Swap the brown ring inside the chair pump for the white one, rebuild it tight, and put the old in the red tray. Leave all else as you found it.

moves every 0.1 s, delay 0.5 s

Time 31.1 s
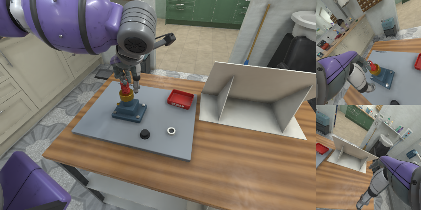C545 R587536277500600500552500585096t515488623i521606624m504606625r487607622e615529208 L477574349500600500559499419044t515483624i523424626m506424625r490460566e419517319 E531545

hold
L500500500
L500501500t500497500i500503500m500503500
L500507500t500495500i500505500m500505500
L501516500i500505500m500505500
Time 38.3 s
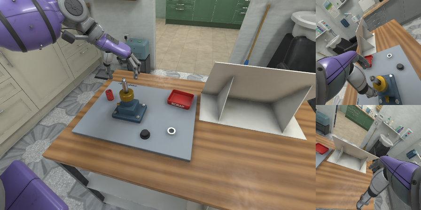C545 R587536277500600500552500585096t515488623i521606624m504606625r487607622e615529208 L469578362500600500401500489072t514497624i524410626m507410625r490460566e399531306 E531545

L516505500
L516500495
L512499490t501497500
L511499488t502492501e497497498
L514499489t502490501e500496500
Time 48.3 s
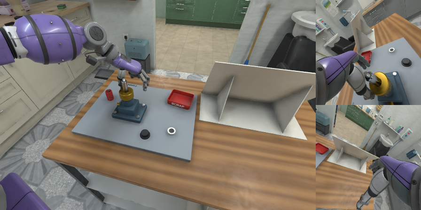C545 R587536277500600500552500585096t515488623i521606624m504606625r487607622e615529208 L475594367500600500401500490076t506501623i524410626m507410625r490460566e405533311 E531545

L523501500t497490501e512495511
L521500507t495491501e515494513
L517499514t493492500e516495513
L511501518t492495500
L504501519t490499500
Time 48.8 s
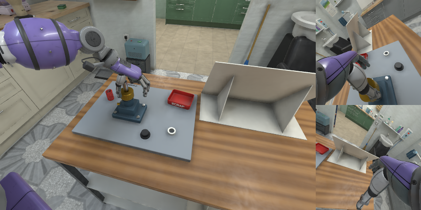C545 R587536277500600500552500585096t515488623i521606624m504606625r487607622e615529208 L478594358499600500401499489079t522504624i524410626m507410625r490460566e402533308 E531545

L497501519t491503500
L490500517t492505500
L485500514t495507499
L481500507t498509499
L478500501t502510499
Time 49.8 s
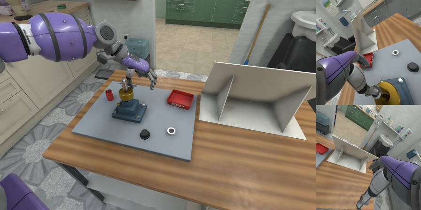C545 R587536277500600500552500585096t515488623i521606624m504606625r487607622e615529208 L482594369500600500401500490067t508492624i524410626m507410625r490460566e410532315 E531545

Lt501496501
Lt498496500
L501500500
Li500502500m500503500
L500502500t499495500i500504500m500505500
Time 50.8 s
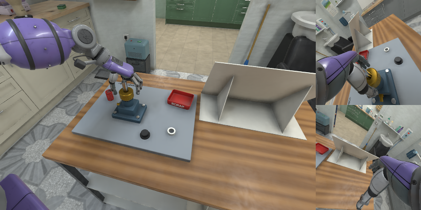C545 R587536277500600500552500585096t515488623i521606624m504606625r487607622e615530208 L469595362500600500401500489072t515497624i524410626m507410625r490460566e400534307 E531545

Lt500501500i500505500m500505500
Lt500501500i500505500m500505500
Li500505500m500500499
L500500500500499500500t500493500i499502500m500502499
Lt501482498i499505499m500506498r500500498
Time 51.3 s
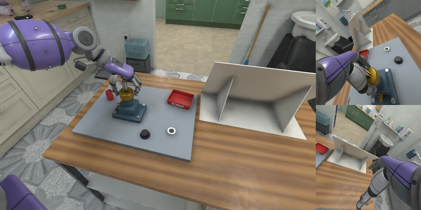C545 R587536277500600500552500585096t515488623i521606624m504606625r487607622e615530208 L469596362500600500401500488056t515489624i524418626m507419625r490460566e400534307 E531545

L499500500500499500500t502473495i499510498m499512497r500500497
L500500500500497500500t502473495i499512498m499513497
L500500500500492500500t502473495i499514498m500515497r500500497
L500500500500482500500r500500497
L500500500500472500500
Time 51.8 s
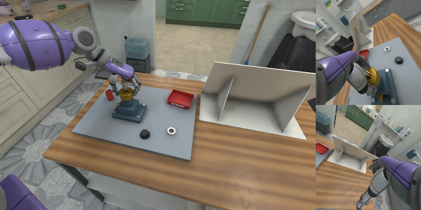C545 R587536277500600500552500585096t515488623i521606624m504606625r487607622e615530208 L469596362500600500401500487052t515490624i524423626m507422625r490460566e400534307 E531545

L500500499500464500500r500500497
L500500499500461500500
L500500499500459500500
L500500499500458500500r500499498
L501500499500457500500
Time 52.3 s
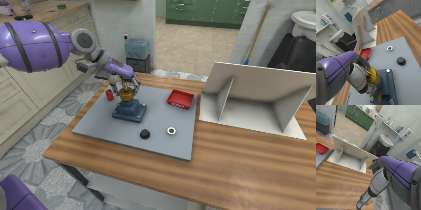C545 R587536277500600500552500585096t515488623i521606624m504606625r487607622e615530208 L469596362500600500403500475049t515487624i525423625m506423625r490459561e398534305 E531545

L501500500500453500500
L501500500500447500500t504473495m499514496r500499499e522494526
L501500500500444501500
L501500500500442501500
L502500500500443501500e546492536
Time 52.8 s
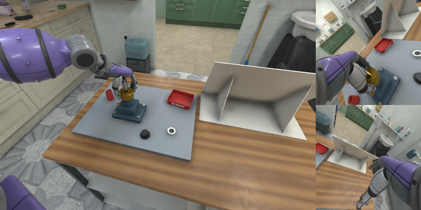C545 R587536277500600500552500585096t515488623i521606624m504606625r487607622e615530208 L469596362500600500441500420048t514486624i525423626m507423625r490459558e394535300 E531545

L502500500499444501500
L502498500499458501500
L502495500499477501500
L502494500t506473495r499499500
hold
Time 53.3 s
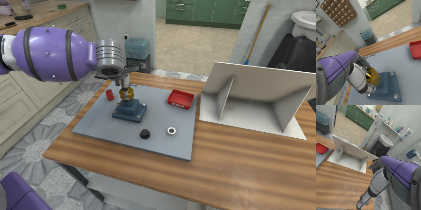C545 R587536277500600500552500585096t515488623i521606624m504606625r487607622e615529208 L469596362501600500528500404048t514487624i524423626m506423625r490458556e406533312 E531545

hold
hold
L502487500500503500500
L501476500500506500500e493489496
L501465500500508500500
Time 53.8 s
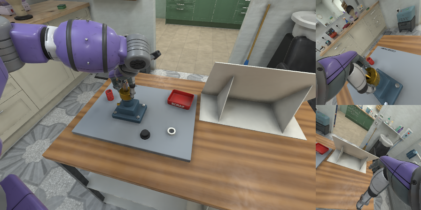C545 R587536277500600500552500585096t515488623i521606624m504606625r487607622e615530208 L469595362500600500577500436048t514486624i524423626m505423625r490457556e419532321 E531545

L501462500500509500500
L501460501499509500500t503473494i498514497
L499460500499510500500
L490466496499510501500
L478471492500510501500
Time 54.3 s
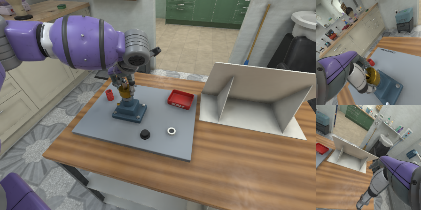C545 R587536277500600500552500585096t515488623i521606624m504606625r487607622e615530208 L469591362500600500574500433048t515486624i524423626m505423625r489457556e418530320 E531545

L463486487500510500500t500473495
L454503484500510500500
L455523485500510500500
L462537487500510500500
L470546489499509500500
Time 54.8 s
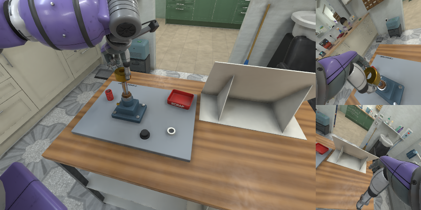C545 R587536277500600500552500585096t515488623i521606624m504606625r487607622e615529208 L467572362500600500562500422048t517486624i524423625m505424625r489457556e412525316 E531545

L473551490499509500500
L476553492500508500500e483513468
L479552493501507500500e488510475
L485554495500506500500e494507486
L490554496
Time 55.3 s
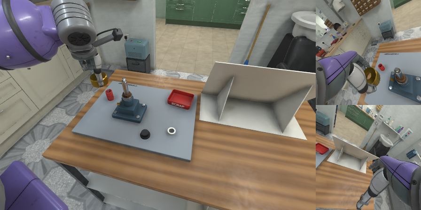C545 R587536277500600500552500585096t515488623i521606624m504606625r487607622e615529208 L449574356500600500549500413048t515487624i524423625m505424625r489457556e393533298 E531545

L496546499500501500500
L499536499
L500521500
L500512500
hold
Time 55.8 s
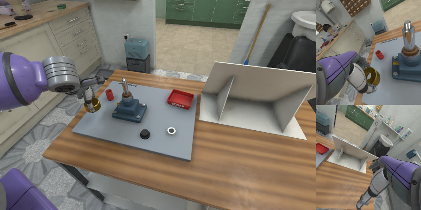C545 R587536277500600500552500585096t515488623i521606624m504606625r487607622e615529208 L436604351500600500535500406048t515487624i524423625m505424625r489457556e385539285 E531545

hold
L500499500
hold
L500500500t501479496i498510498m501510497
Lt500493499i499503499m500504499
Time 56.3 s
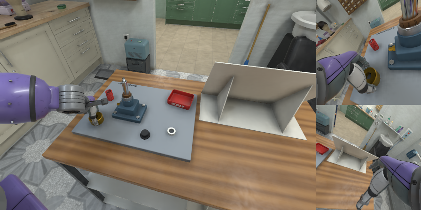C545 R587536277500600500552500585096t515488623i521606624m504606625r487607622e615530208 L435621351500600500534500406048t515487624i524423625m505424625r489457556e387539289 E531545

Lt500501500i500499500m500499500
Lt500501500i500499500
L500498499500501500500t500501500i500498500m500498500
L500488499t500502500i500498500m500498500
L501476500t500505500i500495500m500494500r500501501
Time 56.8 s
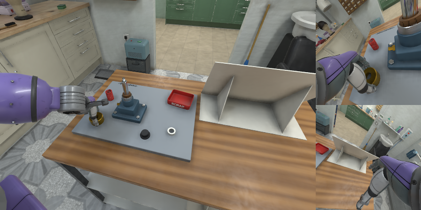C545 R587536277500600500552500585096t515488623i521606624m504606625r487607622e615530208 L435621351500600500534500406049t515487624i524423625m506424625r489457556e387539290 E531545

L503462501t500503500i500495500m500494500r500501505
L506451502t500501500m500496500r501503507
L512446504t500499500i500499500r501502507
L518446506m501500500
L523447508500500500500t500499500r500500503
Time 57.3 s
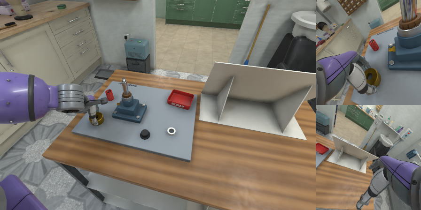C545 R587536277500600500552500585096t515488623i521606624m504606625r487607622e615530208 L435618351500600500533500406055t515490624i524420625m506420625r489457556e387539288 E531545

L526449509t500499500
L531454511
L538460513
L545471516
L548482516
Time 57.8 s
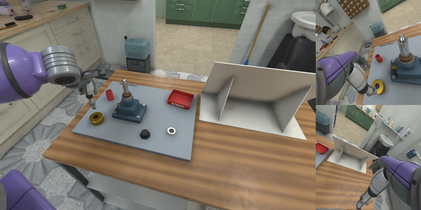C545 R587536277500600500552500585096t515488623i521606624m504606625r487607622e615530208 L441592353500600500533500406061t515492624i524416625m506415625r490460564e385538286 E531545

L540493513
L529498510
L514500505
hold
hold
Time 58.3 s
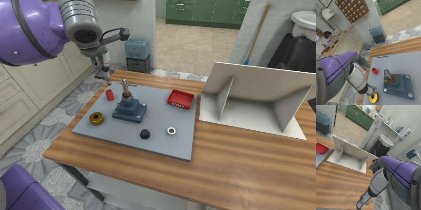C545 R587536277500600500552500585096t515488623i521606624m504606625r487607622e615530208 L459573359500600500533500406061t515491624i524416625m507415625r490460566e396532303 E531545

hold
hold
L500510500t500497500i500503500m500503500
L500520500t500495500i500505500m500505500e499501501
L499530500t500495500i500505500m500505500
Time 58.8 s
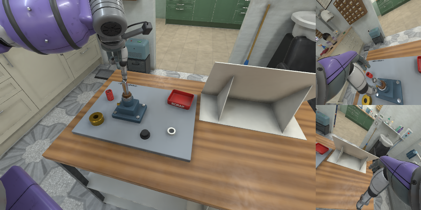C545 R587536277500600500552500585096t515488623i521606624m504606625r487607622e615530208 L469572362500600500533500406061t515491624i524416625m507415625r490460566e407528313 E531545

L500534500t500495500i500505500m500505500
L500539500t500496500i500505500m500505500
L500537500t500496500i500505500m500505500
L500532500t500496500i500505500m500505500
L500524500t500496500i500505500m500505500
L500512500t500496500i500505500m500506500
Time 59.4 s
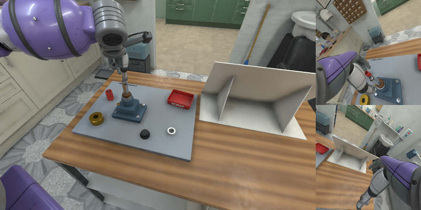C545 R587536277500600500552500585096t515488623i521606624m504606625r487607622e615529208 L469578362500600500533500406052t515487624i524420625m507420626r490460566e406529312 E531545

L500504500500499500500t500496500i500505500m500506500
Lt500496500i500505500m500506500
L500500500500499500500t500496500i500505500m500501500
Lt500495500i500505500
L500500499500499500500t500498500i500503500
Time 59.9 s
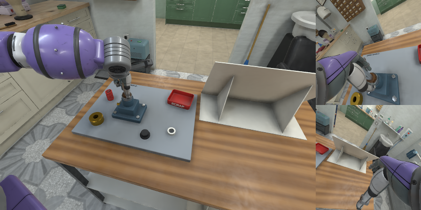C545 R587536277500600500552500585096t515488623i521606624m504606625r487607622e615529208 L469595362500600500533500406038t515481624i524428625m507428626r490460566e407533313 E531545

Lt500496499m500505498
Lt501491498i499504499m499508498r500500497
L500500500500499500500t501487497i499506498m499510497
L500498500t501488497r500500497
L500490499500503500500r500500497
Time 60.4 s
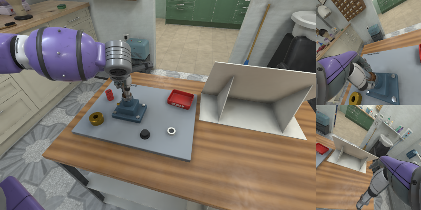C545 R587536277500600500552500585096t515488623i521606624m504606625r487607622e615529208 L469596362500600500534500406028t515476625i524435626m507432626r490460566e408534313 E531545

L500479499500507500500
L500470500500510500500i499506498m500506497r500500497
L500465501500511500500t501491498i499505498m500505498r500499497
L500463500499512500500t501492499i499504499m500504499
L500463500499513500500t501492498r500499498
